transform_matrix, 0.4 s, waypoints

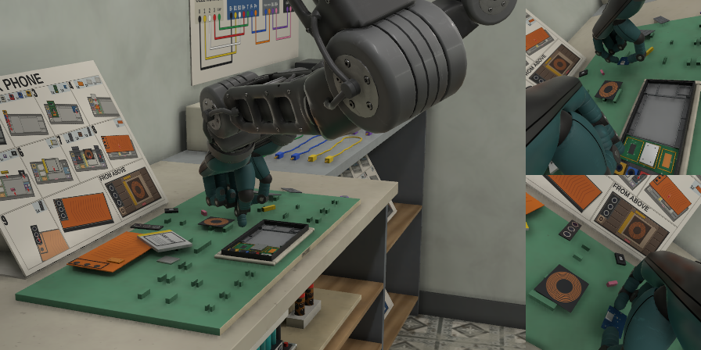R 215 -221 30, 0 4 -100, 100 0 0, 13, tips 18 27 106, 18 66 108, 6 45 64, -10 43 57. L 135 -39 65, -10 -10 -99, -70 72 0, 0, tips 21 -44 81, 17 -47 124, 6 -43 75, -10 -40 66. Base. Camera -336 1023 419, 37 -90 -24, -93 -38 -1
right matrix: -0.005 1.000 0.005 0.215 0.999 0.005 0.037 -0.221 0.037 0.005 -0.999 0.030; gripper: 0.013; thumb: 0.018 0.027 0.106; index: 0.018 0.066 0.108; middle: 0.006 0.045 0.064; ring: -0.010 0.043 0.057
left matrix: -0.709 -0.698 -0.102 0.135 -0.690 0.716 -0.104 -0.039 0.146 -0.003 -0.989 0.065; gripper: 0.000; thumb: 0.021 -0.044 0.081; index: 0.017 -0.047 0.124; middle: 0.006 -0.043 0.075; ring: -0.010 -0.040 0.066
base: 0.000 0.000 0.000

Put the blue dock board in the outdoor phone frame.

right matrix: -0.679 0.733 -0.034 0.193 0.733 0.680 0.037 -0.206 0.051 0.001 -0.999 0.030; gripper: 0.000; thumb: 0.017 0.030 0.105; index: 0.018 0.061 0.106; middle: 0.006 0.044 0.064; ring: -0.010 0.042 0.057
left matrix: -0.709 -0.698 -0.102 0.136 -0.690 0.716 -0.103 -0.039 0.145 -0.003 -0.989 0.065; index: 0.017 -0.047 0.125
